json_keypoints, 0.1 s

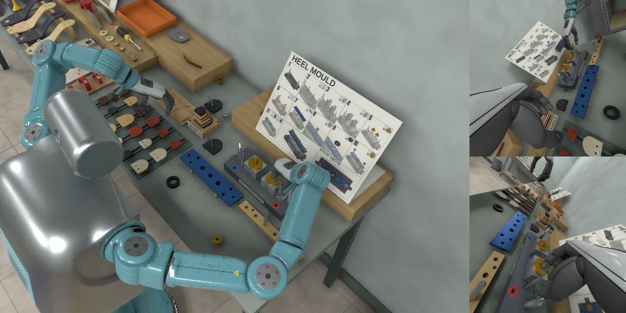R 595 -249 123, 4 9 -99, 34 93 10, 28, tips 15 25 124, 24 68 126, 7 68 125. L 441 165 223, 0 0 -100, -87 50 0, 44, tips 15 -17 124, 24 -76 125, 7 -76 125. Base. Camera 2 -719 1176, 41 48 -78, 75 -66 -1
{"right": {"points": [590.2, -260.3, 242.6, 586.5, -271.8, 120.8, 603.1, -226.5, 125.7], "thumb": [15.1, 25.0, 124.3], "index": [23.9, 68.4, 125.6], "middle": [6.7, 68.4, 125.2]}, "left": {"points": [441.4, 165.3, 342.8, 413.4, 181.1, 222.8, 468.8, 149.1, 222.7], "thumb": [14.8, -17.1, 124.3], "index": [23.6, -76.1, 125.4], "middle": [6.7, -76.1, 125.1]}, "base": [0.0, 0.0, 0.000]}

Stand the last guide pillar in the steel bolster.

{"right": {"points": [564.8, -269.9, 261.6, 561.4, -281.5, 139.8, 576.9, -235.8, 144.7], "thumb": [15.2, 24.9, 124.3], "index": [23.4, 69.1, 125.6], "middle": [6.7, 67.9, 125.2]}, "left": {"points": [441.1, 165.2, 342.7, 413.2, 181.1, 222.7, 468.7, 149.0, 222.6], "thumb": [14.9, -17.4, 124.8]}, "base": [0.1, 0.2, 0.000]}
